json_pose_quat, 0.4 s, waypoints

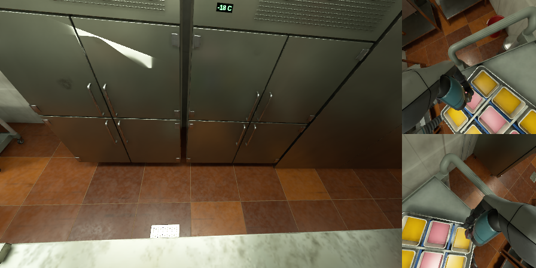R 616 -569 200, 1 61 -79, -2 -79 -61, 0, tips 20 48 150, 32 66 155, 5 64 154. L 626 13 204, -1 -60 -80, -2 -80 60, 0, tips 18 -54 149, 29 -63 153, 4 -61 152. Base. Camera -1111 -2537 1108, 61 -24 -75, -27 -96 9
{"right": {"position": [0.616, -0.569, 0.200], "rotation": [0.324, -0.946, 0.010, -0.001], "gripper": 0.000, "thumb": [0.020, 0.048, 0.150], "index": [0.032, 0.066, 0.155], "middle": [0.005, 0.064, 0.154]}, "left": {"position": [0.626, 0.013, 0.204], "rotation": [0.315, 0.949, -0.011, -0.002], "gripper": 0.000, "thumb": [0.018, -0.054, 0.149], "index": [0.029, -0.063, 0.153], "middle": [0.004, -0.061, 0.152]}, "base": [0.000, 0.000, 0.000]}

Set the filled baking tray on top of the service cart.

{"right": {"position": [0.617, -0.567, 0.201], "rotation": [0.323, -0.946, 0.011, 0.000], "gripper": 0.003, "thumb": [0.020, 0.042, 0.153], "index": [0.030, 0.066, 0.155], "middle": [0.005, 0.065, 0.155]}, "left": {"position": [0.627, 0.015, 0.204], "rotation": [0.316, 0.949, -0.011, -0.004], "thumb": [0.020, -0.047, 0.150], "index": [0.032, -0.067, 0.155], "middle": [0.005, -0.065, 0.154]}, "base": [-0.002, -0.006, 0.011]}
